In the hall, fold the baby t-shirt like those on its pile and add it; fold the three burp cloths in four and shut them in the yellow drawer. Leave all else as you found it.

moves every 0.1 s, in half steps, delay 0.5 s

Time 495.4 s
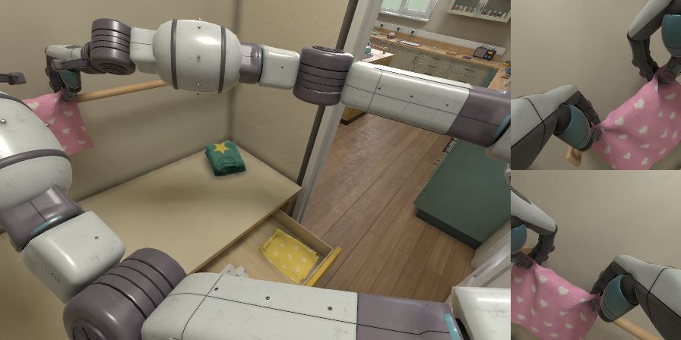C538 R386577409459590515429458556001t523551651i530570653m506573653e543543398 L355577376463591521561540432000t522447650i529427653m506427653e470590287

R504494499 L503492500t503472486i498523491
R506490498t504530485 L506490498m500509496
R506486498 L507486496t503471486m500509496
R509482498 L506482495t504470485i500523490m500509496
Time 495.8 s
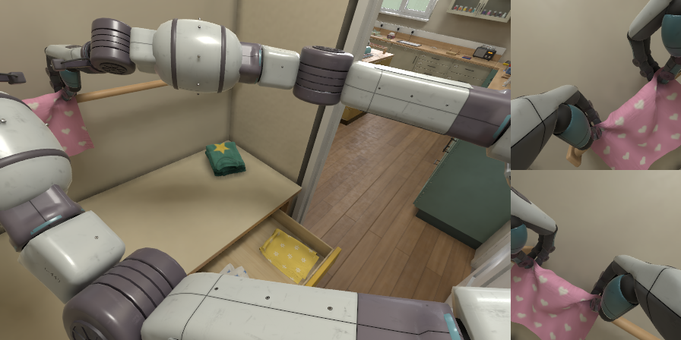C538 R386576409459590515429458556000t522551651i529571654m506573653e543543398 L355577376463591521561540432000t523445651i531427654m507429653e470590287

R510480496 L509478495
R509478498 L509480495i500524490
R506486498 L506488498
hold
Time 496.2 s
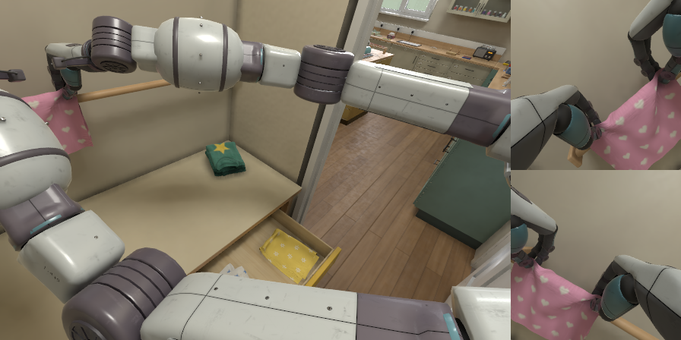C538 R387575409459590515429458556000t521552651i526572653m506572653e544542399 L356575376463591521561540432000t522446651i529427654m506430653e470590287

hold
hold
hold
hold
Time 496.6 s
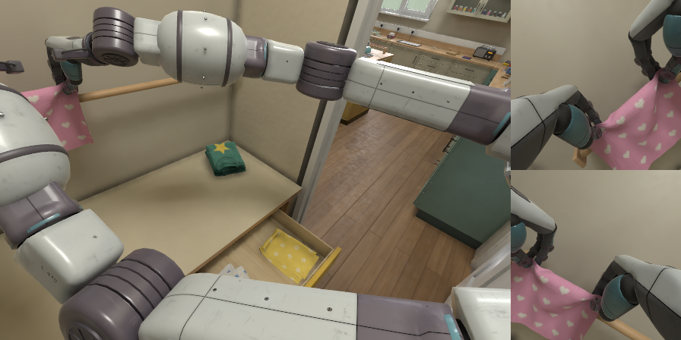C538 R389570408458590515429457556000t521552651i526572653m506572653e545540401 L357571375463591521561540432000t524446651i532428654m506430653e470589286

L503498500
hold
hold
hold
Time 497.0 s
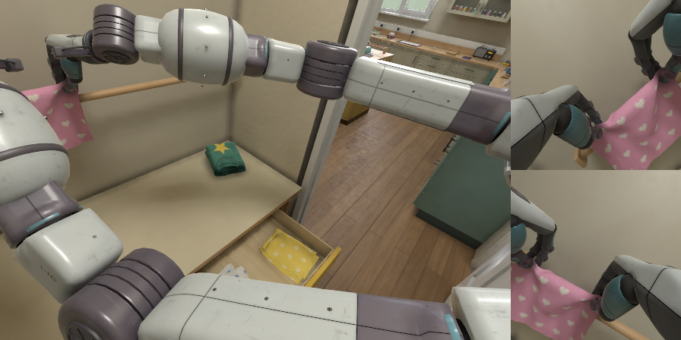C538 R389570408459590515429458556000t521552651i526572653m506572653e545541401 L357571375463591521561540432000t524446651i532428654m506430653e470589286

hold
hold
hold
hold
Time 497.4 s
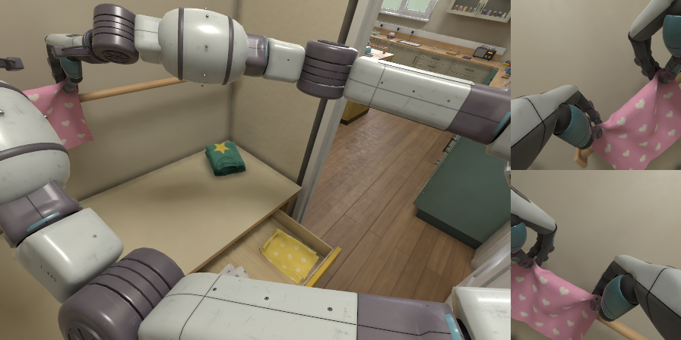C538 R389570408459590515429458556000t521552651i526572653m506572653e545541401 L358570375463591521561540432000t524446651i532428654m506430653e470589286

hold
hold
hold
hold
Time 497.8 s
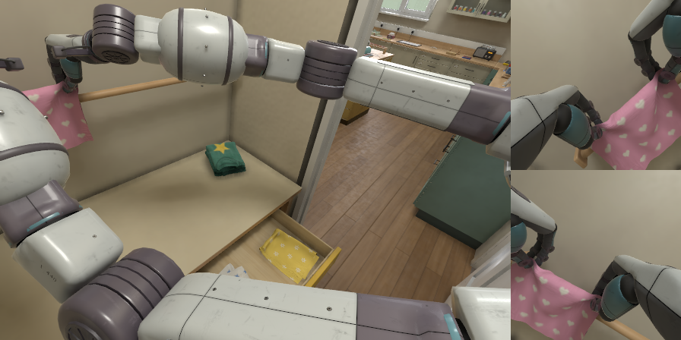C538 R389570408459590515429458556000t521552651i526572653m506572653e545541401 L358571375463591521561540432000t524446651i532428654m506430653e470589286

hold
hold
hold
hold
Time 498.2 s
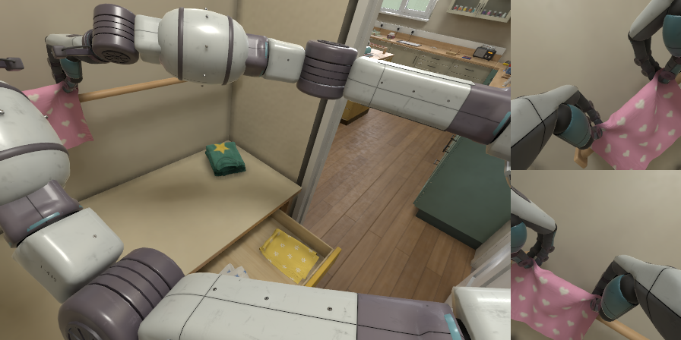C538 R389570408459590515429458556000t521552651i526572653m506572653e545541401 L358571375463591521561540432000t524446651i532428654m506430653e470589286

R502494499 L502494499
R503486497e501486502 L503486497
R506478498 L506478498
R509472495 L509472495
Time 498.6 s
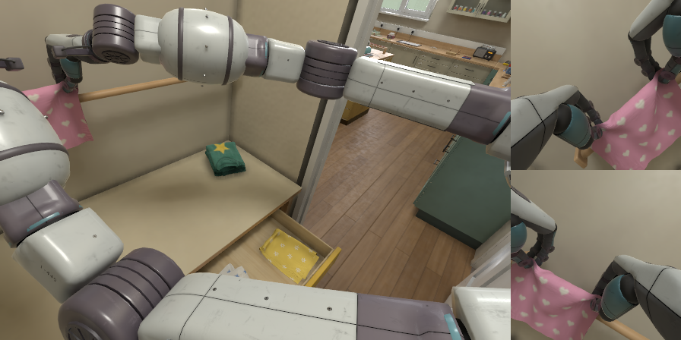C538 R389570408459590515429458556000t521552651i526572653m506572653e545541401 L358571375463591521561540432000t524446651i532428654m506430653e470589286

R513472494500502497500 L513470494500500497500
R515464492 L515466492
R519462491500500497500 L519464491500500497500
R525470489 L524470487
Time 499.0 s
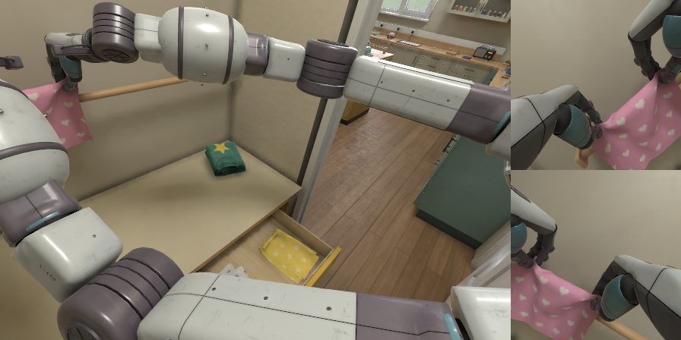C538 R389568408459590515429457556000t521552651i526572653m506572653e545538402 L358569374463591521561540432000t524446651i532428654m506430653e469588286

R528480486500500497500 L529478488500502497500
R529484485500502497500e517482520 L531484486
R534488484499502496500 L534488484500502497500
R540490481 L538490483
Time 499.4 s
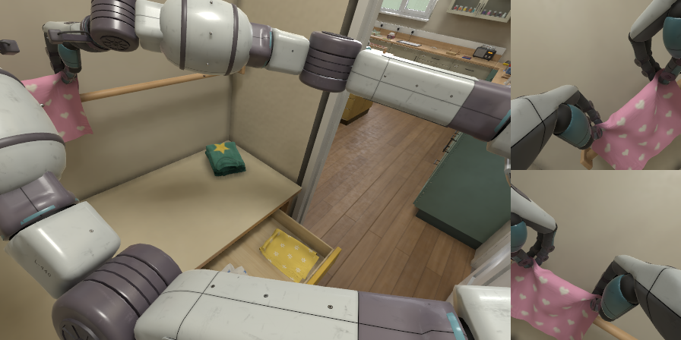C538 R392561406459590516429458556000t521552651i526572653m506572653e547535404 L361562373464591521561540432000t524446651i532428654m506430653e469586286

R542492482499500496500 L542492482499500496500
R545494482 L545492482
R544492483500500494500 L545492482500500497500
R544498483e523488523 L546498483500502497500
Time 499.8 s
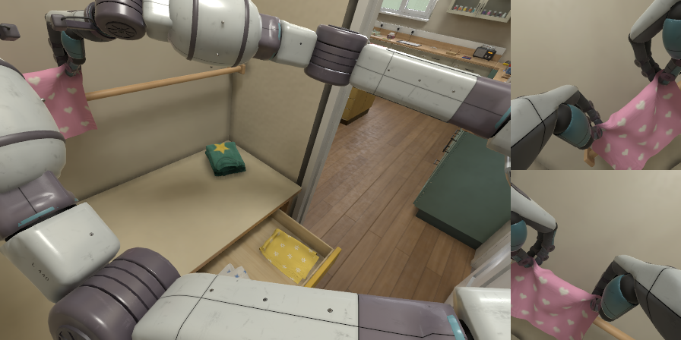C538 R398557404461591516428459557000t521552651i526572653m506572653e551532409 L367558370465591521561539432000t524446651i532428654m506430653e469589284

R542498484499502496500 L543498486499502496500
R542500487499502496500 L540500489e510518499
R542502493 L542504493499500496500
R541506496499500496500 L543508494499500496500
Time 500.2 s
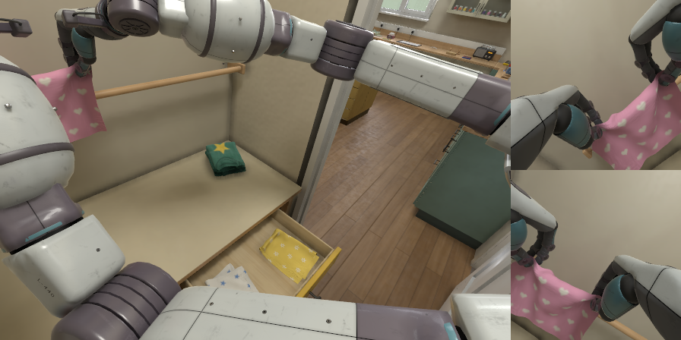C538 R408555400463591516428460557000t521552651i526572653m506572653e556531414 L376556366467592522562538431000t524446651i532428654m506430653e470593281

R541508496500500494500 L541508496499502496500
R541510496 L541508496499502496500
R541512496499500496500 L543512497499500496500
R543516500499502496500e527500522 L544518499499500496500
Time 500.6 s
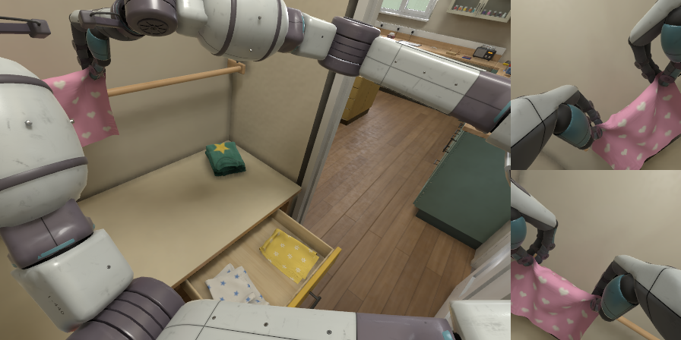C538 R417555396465592517427462557000t521552651i526572653m506572653e561530419 L385555363469592522562537431000t524446651i532428654m506430653e473598280

R541516501499502496500 L540516503499502496500
R537516502499500496500 L537516502
R531516502499500496500 L530514503497500497500
R524514503 L524514503
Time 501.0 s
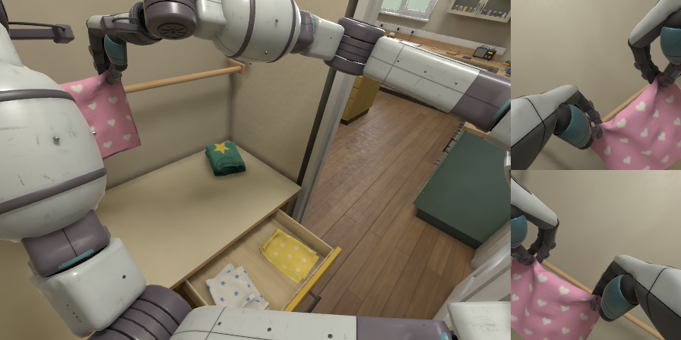C538 R426557396467593517427464557000t521552651i526572653m506572653e566531424 L394557362471593522563535430000t524446651i532428654m506430653e475603279

R517510501 L518510503
R513508502 L514508501500500497500
R507504502500500497500 L507504502
hold
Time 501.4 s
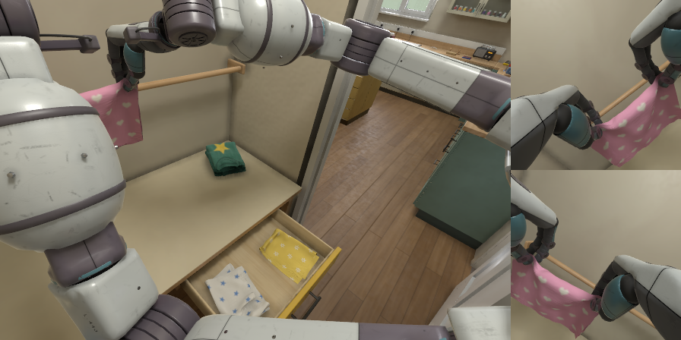C538 R434561396470594517426466558000t521552651i526572653m506572653e571532428 L403561362473594522563534430000t524446651i532428654m506430653e478607278

hold
hold
hold
hold
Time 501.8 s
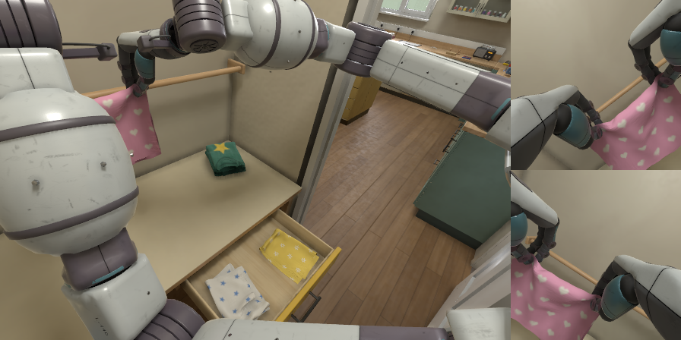C538 R438563396471594516426467558000t521552651i526572653m506572653e573533430 L406563363474594521564533430000t524446651i532428654m506430653e479608278

R502500499e498518501
Re493550498
Re489574494
Re489580488 L500498500
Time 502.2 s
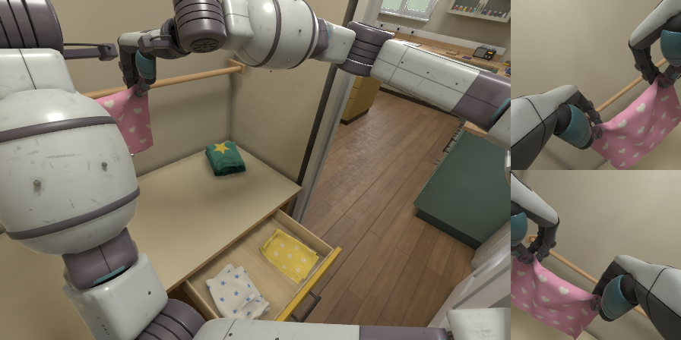C538 R438563396472594517426467558000t521552651i526572653m506572653e573533430 L406563363475594521564532430000t524446651i532428654m506430653e479608278

Re487580482
R499502498e486580478
Re483578475
Re483576472
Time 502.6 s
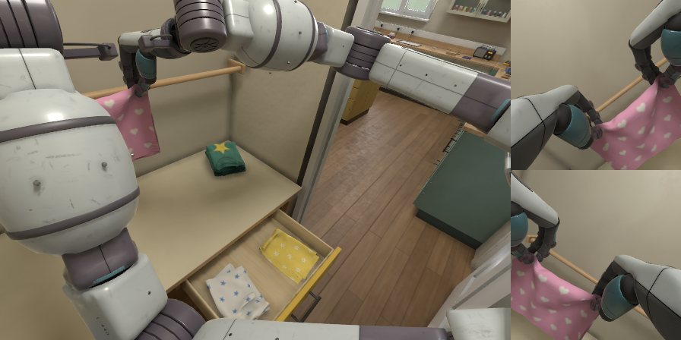C538 R438563396472595516425468558000t521552651i526572653m506572653e572542429 L407563363475595521564532430000t524446651i532428654m506430653e479609278

Re484574466
Re483572462
Re482570458
Re480570453
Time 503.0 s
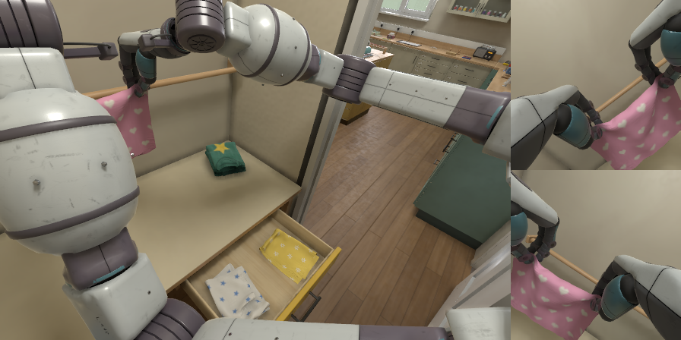C538 R438563396472595516425468558000t521552651i526572653m506572653e569558425 L407563363475594521564532430000t524446651i532428654m506430653e479608278

Re479566449
Re480560446
Re487542461
hold
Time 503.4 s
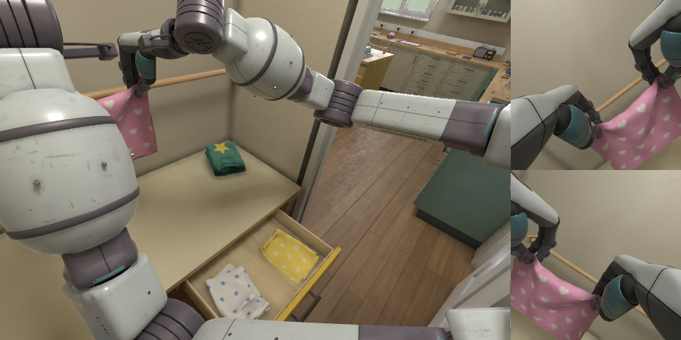C538 R438562396471595516425468558000t521552651i526572653m506572653e565573417 L406563363475594521564533430000t524446651i532428654m506430653e479608278

hold
hold
hold
hold
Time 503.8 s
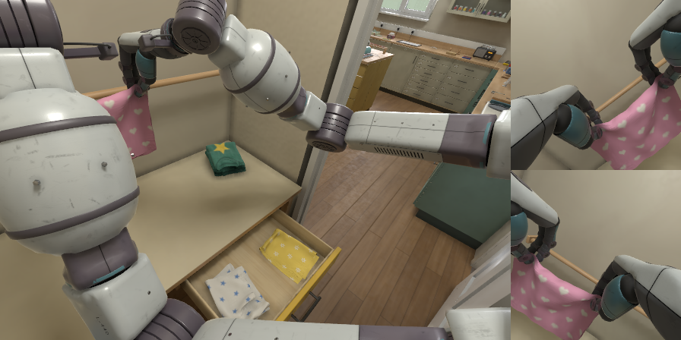C538 R438563396472595516425468558000t521552651i526572653m506572653e561585407 L406563363475594521564532430000t524446651i532428654m506430653e479608278

R504502502 L504502502
R510506502 L510506502
R518510505 L520510504499502498500
R524512506499500498500 L524512506
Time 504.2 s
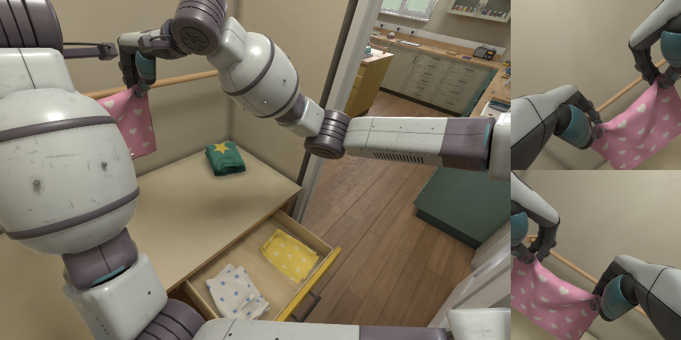C538 R438563396471594516426467558000t521552651i526572653m506572653e561586407 L407563363475594521564532430000t524446651i532428654m506430653e479608278

R529514506e525502526 L528516508499500498500
R532518506e533492538 L532520506
R538522510500500497500e537496537 L538522510497500497500
R542522508499500496500e540494537 L542524511
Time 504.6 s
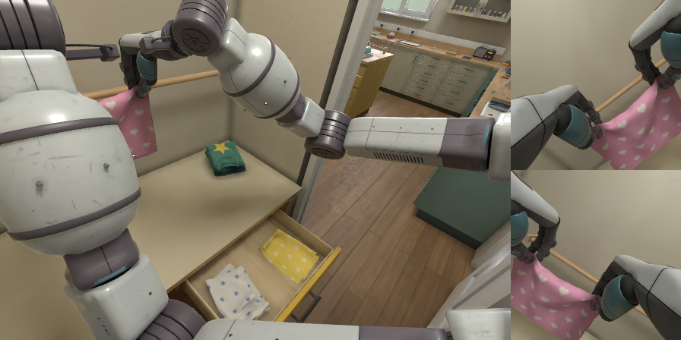C538 R439564397472594516426467558000t521552651i526572653m506572653e563587407 L408564363475595521564532430000t524446651i532428654m506430653e480610278

R546528510496500495500e544494541 L546528510497500497500
R547530512e546504534 L548530509499500496500
R549532510497500497500e542518524 L549532510499500496500
R548532509499500496500 L549532510497502497500
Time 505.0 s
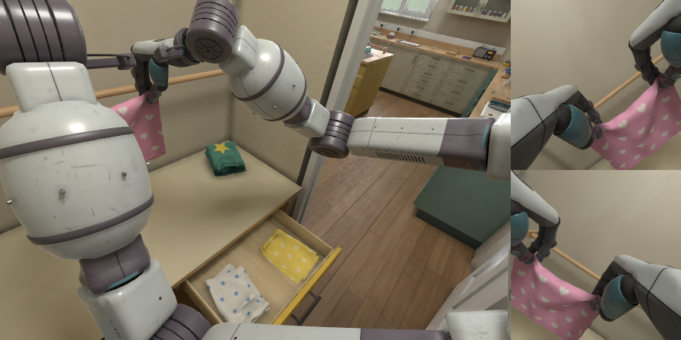C538 R446567398472595516425468559000t521552651i526572653m506572653e570587414 L414567365476595520564531429000t524446651i532428654m506430653e483613278

R548534509498500494500 L549534508496502495500
R548530509 L548532509
R548532509499502496500 L548532509497500497500
R548538506 L549536508497500497500
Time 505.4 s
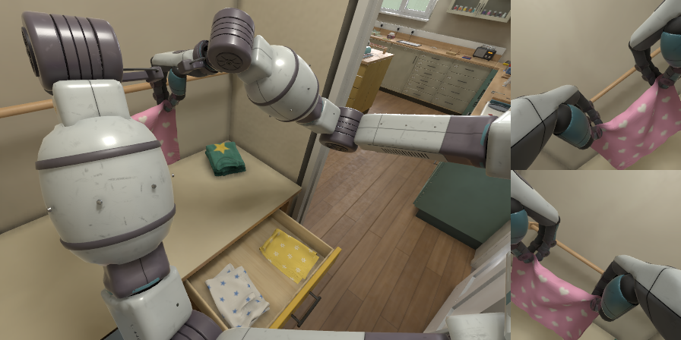C538 R456573400474595515425470559000t521552651i526572653m506572653e579589421 L424573367478596519564529429000t524446651i532428654m506430653e488619278

R546534507499500496500 L548532506499500496500
R546534507498500494500 L545536506499500496500
R545536506 L545536506497500497500
R545536503499500496500e547516512 L545536506496500495500
